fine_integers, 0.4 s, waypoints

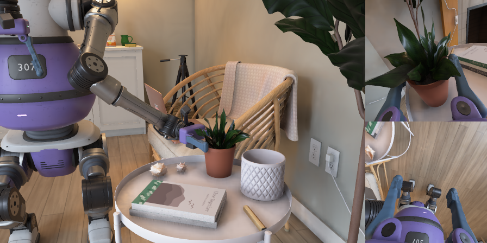R 479 40 831, 0 0 -100, 0 -100 0, 100. L 475 554 605, 87 49 -2, 49 -87 0, 94. Camera 1315 257 917, -94 22 -27, 23 97 -2
47901,3990,83123,31413,-7,5,10000,47495,55361,60479,-19557,-5068,-19184,9434

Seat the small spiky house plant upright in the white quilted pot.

47899,3988,83117,31414,-6,3,10000,47454,55369,62029,-19558,-5066,-19180,9027
